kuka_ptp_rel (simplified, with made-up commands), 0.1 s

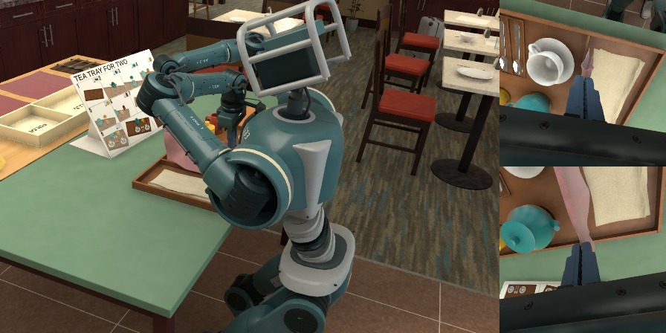R joints 118 35 -112 97 -72 89 56, 467 -180 162, 0 -14 -99, -1 99 -14, 2. L joints 115 -14 -92 93 -68 73 106, 258 -188 160, 0 -14 -99, -1 99 -14, 2. Torso joints 326. Base. Camera -221 1007 810, 29 -82 -49, -93 -37 8

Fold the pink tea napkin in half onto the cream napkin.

R: PTP_REL {A1 -0.44, A2 0.09, A3 -0.24, A4 0.36, A5 -0.43, A6 -0.54, A7 0.27}
R: GRIP(2.9)
L: PTP_REL {A1 -0.48, A2 0.11, A3 -0.59, A4 0.42, A5 -0.52, A6 -0.66, A7 0.07}
L: GRIP(0.0)
